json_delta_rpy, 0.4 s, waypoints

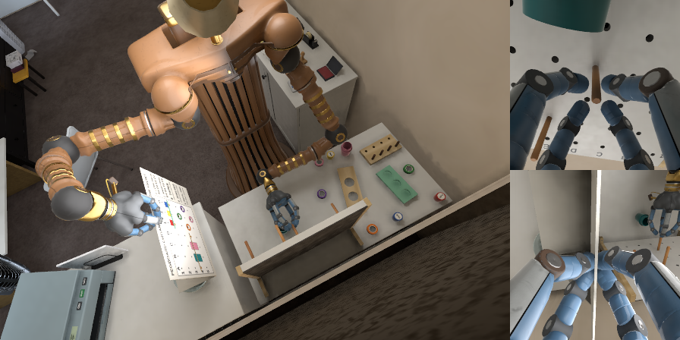R 440 -496 1351, 1 21 -98, 75 65 15, 3, tips 0 -11 178, 12 0 178, 0 12 178, -11 0 178. L 609 -86 927, 100 -6 2, 5 52 -85, 28, tips 0 24 179, 24 0 179, 0 -24 179, -24 0 179. Base. Camera 854 -187 2141, -43 7 -90, 48 86 -17

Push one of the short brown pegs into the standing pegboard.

{"right": {"position": {"x": -0.3, "y": -0.1, "z": 0.9}, "grip": 0.00, "thumb": {"thumb_x": 0.0, "thumb_y": 18.9, "thumb_z": -11.9}, "index": {"index_x": -17.0, "index_y": -11.0, "index_z": -11.0}, "middle": {"middle_x": -10.0, "middle_y": -18.0, "middle_z": -11.9}, "ring": {"ring_x": 19.1, "ring_y": 6.0, "ring_z": -12.1}}, "left": {"position": {"x": -26.7, "y": 30.4, "z": -9.9}, "rotation": {"roll": -4.8, "pitch": 7.1, "yaw": 3.7}, "thumb": {"thumb_x": 0.0, "thumb_y": -0.7, "thumb_z": 0.0}, "index": {"index_x": 0.5, "index_y": 0.0, "index_z": 0.2}, "middle": {"middle_x": 0.0, "middle_y": -0.1, "middle_z": 0.0}, "ring": {"ring_x": 0.1, "ring_y": 0.2, "ring_z": 0.0}}}
